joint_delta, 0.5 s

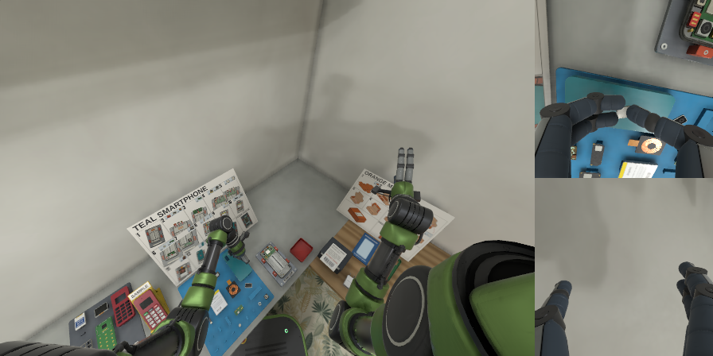R joints 40 0 138 1 -75 -19, 501 -539 1274, 87 -46 19, -3 34 94, 126, tips 0 -75 146, 12 74 147, -12 74 147. L joints -12 7 80 36 -112 60, 436 80 802, -4 -2 -100, -74 -67 4, 4, tips 0 11 130, 12 -7 130, -12 -13 132. Torso joints 701. Base. Camera 112 -12 1707, 67 -9 -73, -13 -99 0

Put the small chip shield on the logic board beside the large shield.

R501499501501500499500t500500500i500500500m500500500 L330665266505584491496t500498499i500500500m500504498
